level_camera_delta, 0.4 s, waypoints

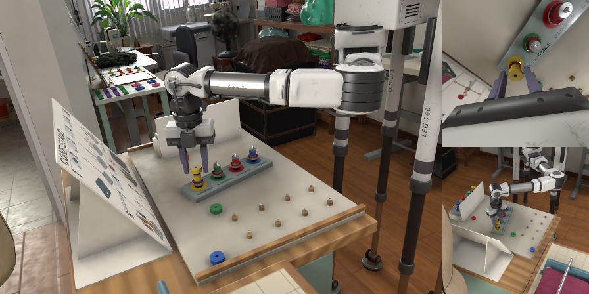R -105 418 760, 0 100 0, 100 0 -7, 37. Base. Camera 501, -4 44 90, 99 10 0

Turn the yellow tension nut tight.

R500500500501395500500 B500500500
